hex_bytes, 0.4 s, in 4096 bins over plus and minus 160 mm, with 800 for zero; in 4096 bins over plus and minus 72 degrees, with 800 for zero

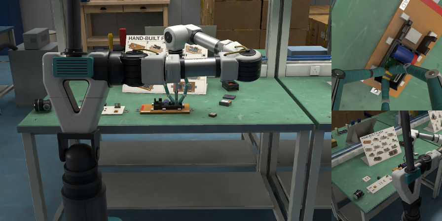R 35 556 1570, 1 100 7, 2 -7 100, 9, tips 0 -9 197, 10 5 198, -12 4 199. Base. Camera 1398, -1 35 94, 100 2 0

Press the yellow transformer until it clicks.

7F78017A9800800800DB7800800800800800800800800800800800800
